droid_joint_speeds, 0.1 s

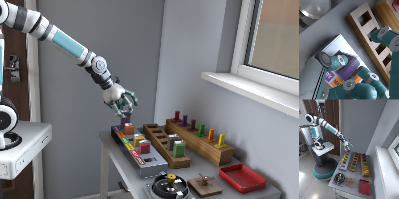R joints -38 -6 130 -15 25 113, 468 281 127, 49 24 -84, 45 -89 0, 25, tips 0 -17 147, 63 -21 147, 13 18 148, -13 18 148, 20 7 93. Torso joints 509. Base. Camera 627 -880 559, -5 95 -30, 99 7 8

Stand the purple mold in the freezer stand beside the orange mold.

[0.00, 0.16, 0.13, -0.19, -0.28, 0.21, 0.93, 0.000, 0.000, 0.000, 0.000, 0.000, 0.000, 0.000, 0.000, 0.000, 0.000, 0.000, 0.000, 0.000, 0.000, 0.000, 0.000, 0.000, 0.000, 0.00]
